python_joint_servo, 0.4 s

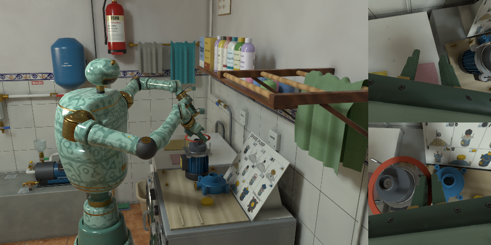R joints 82 7 -70 91 78 -90 -116, 541 104 266, 49 43 -76, 66 -75 1, 9. L joints 54 103 -42 123 103 -65 -137, 432 457 299, 61 -2 -79, -5 -100 -1, 37. Torso joints 373. Base. Camera 767 -1378 797, -21 94 -28, 98 21 0
right.servo_j([1.425, 0.117, -1.214, 1.589, 1.361, -1.579, -2.029])
right.gripper.move(0.009)
left.servo_j([0.934, 1.806, -0.741, 2.145, 1.799, -1.136, -2.390])
left.gripper.move(0.037)
torso.move(0.373)
base.move(0.000, 0.000, 0.000)

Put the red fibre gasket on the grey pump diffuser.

right.servo_j([1.407, -0.025, -1.241, 1.460, 1.294, -1.515, -2.078])
right.gripper.move(0.000)
left.servo_j([0.934, 1.806, -0.742, 2.145, 1.799, -1.134, -2.391])
